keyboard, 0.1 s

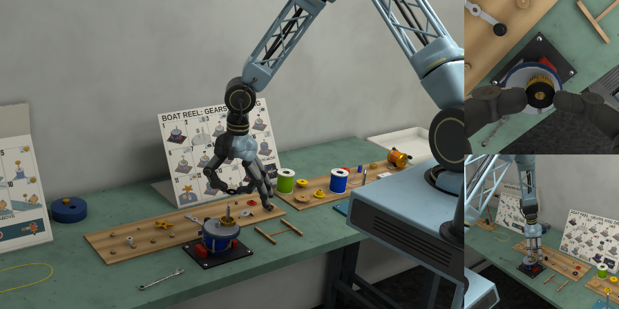R 53 768 1516, -1 100 0, 98 1 -22, 25, tips 0 -26 158, 30 100 174, 0 22 160, -30 100 173. Base. Camera 926, 3 40 92, 100 -7 0

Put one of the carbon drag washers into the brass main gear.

> x15
